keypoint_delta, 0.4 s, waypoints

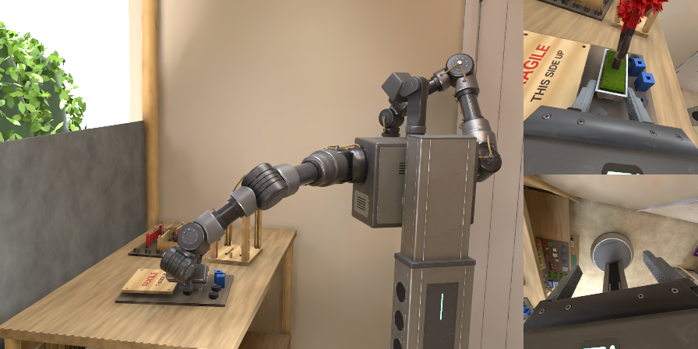R 493 329 2277, 0 100 0, 97 0 22, 110. L -186 577 1699, 11 50 86, 99 -1 -12, 52. Base. Camera 618, 0 15 99, 100 -2 0

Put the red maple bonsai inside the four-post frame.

R500500500 L500493500487501502512501499 B500500500
